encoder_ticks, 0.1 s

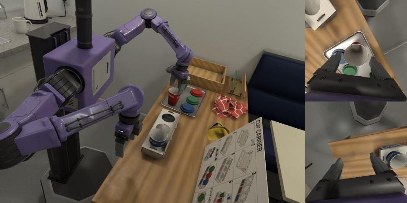R joints 141 84 56 135 63 122 -164, 351 -296 162, 0 0 -100, 13 99 0, 82. L joints 138 50 40 110 -40 -86 105, 476 259 118, 0 0 -100, -61 79 0, 86. Torso joints 667. Base. Camera 473 -804 739, -9 81 -58, 96 22 15
3651,3001,2682,3579,2769,3431,180,82,3619,2621,2498,3299,1587,1070,3245,86,667,0,0,2048

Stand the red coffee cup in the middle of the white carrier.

3651,3002,2682,3580,2768,3431,179,82,3586,2627,2496,3307,1544,1104,3244,86,668,0,0,2048
